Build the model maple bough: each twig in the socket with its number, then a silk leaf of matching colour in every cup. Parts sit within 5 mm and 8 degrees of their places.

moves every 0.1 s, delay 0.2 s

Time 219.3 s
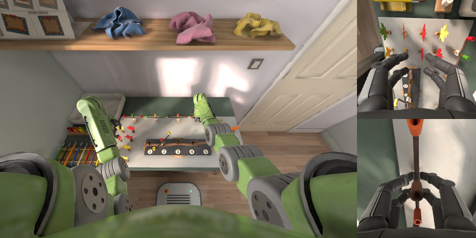C557 R539706383507599507500507400006t519490646i518512645m482504646r482495646e542619306 L402667334500600500500500600034t518525647i518475647m482475647r482525647e437624268 E500557

R500488498
R500486499
R500484499
R497481493500498500500
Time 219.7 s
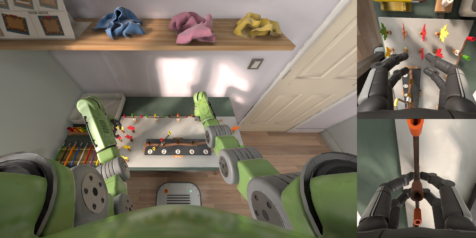C557 R539702383507599507500507400006t519490645i518512645m482504646r482495646e543620305 L402667334500600500500500600034t518525647i518475647m482475647r482525647e437624268 E500557

R490481483499495500500
R483482472499490499500
R476482465499485499500
R474484461498482499500
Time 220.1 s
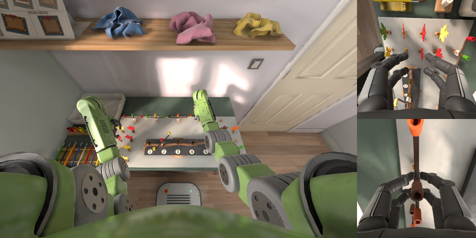C557 R536695379507599507505507400006t519490645i518512645m482504646r482495646e542623299 L402667334500600500500500600034t518525647i518475647m482475647r482525647e437624268 E500557

R475486463498481500500
R477488466498481500500
R478490468498481499500
R479490469498480499500
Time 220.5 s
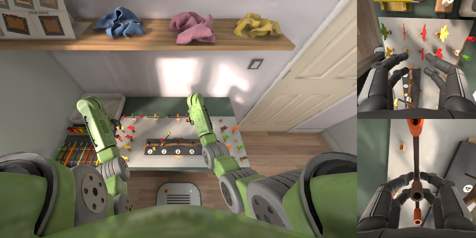C557 R526688365506600508529506405006t519490645i518512645m482504646r482495646e540630287 L402667334500600500500500600034t518525647i518475647m482475647r482525647e438624268 E500557

R479490469498480500500
R479490469498481500500
R479490469498481499500
R479490468498481499500
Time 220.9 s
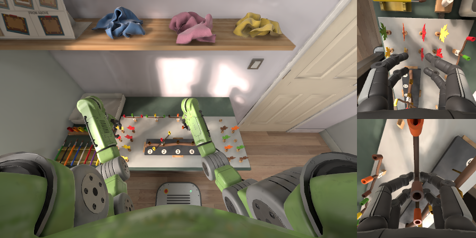C557 R517684352505600508555504416006t519490645i518512645m482504646r482495646e539632276 L402667334500600500500500600034t518525647i518475647m482475647r482525647e437624268 E500557

R478490467498481500500
R477490465498482500500
R476489464499482500500
R476491465499484500500
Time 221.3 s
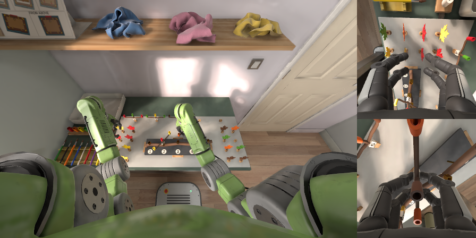C557 R508680339504600507575501434006t519490645i518512645m482504646r482495646e538633268 L402667334500600500500500600034t518525647i518475647m482475647r482525647e437624268 E500557

R478493468499488500500
R485498476499492500500
R492505487
R498507495
